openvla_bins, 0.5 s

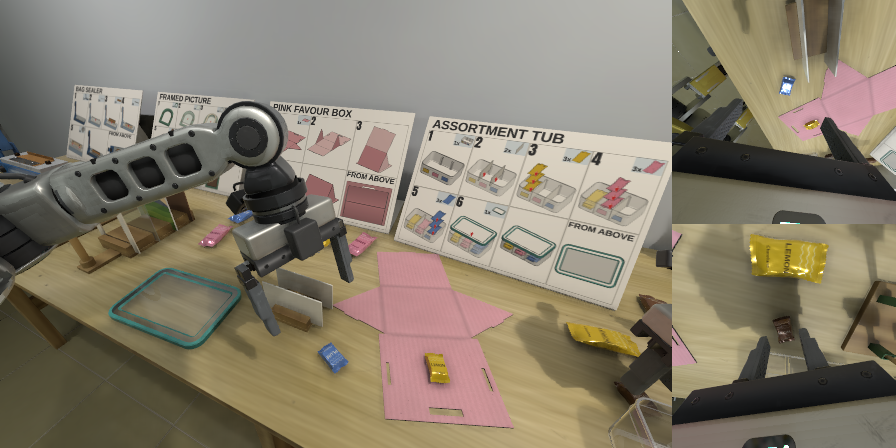R 403 200 347, 0 84 55, 100 0 0, 42. L -32 95 361, 24 89 39, 76 -42 50, 110. Base. Camera 404, 0 -84 -54

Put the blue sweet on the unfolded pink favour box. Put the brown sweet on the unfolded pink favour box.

128 128 128 128 128 128 97 146 135 124 153 106 160 255 128 128 128
